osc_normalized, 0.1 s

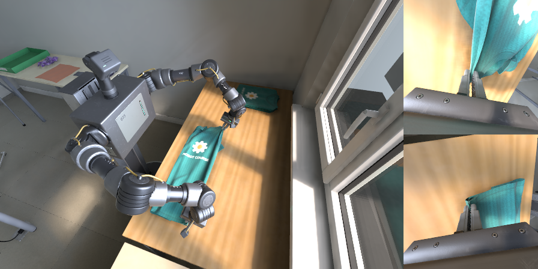R 534 -308 53, -36 -1 -93, -93 1 36, 4. L 540 326 53, -37 -1 -93, -93 1 37, 7. Base. Camera 712 -529 963, -24 62 -75, 94 33 -3

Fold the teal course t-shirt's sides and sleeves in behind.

[0.030, 0.000, -0.023, 0.007, -0.028, 0.003, 0.94, 0.027, 0.001, -0.017, -0.002, -0.009, 0.000, 0.92, 0.000, 0.000, 0.000]
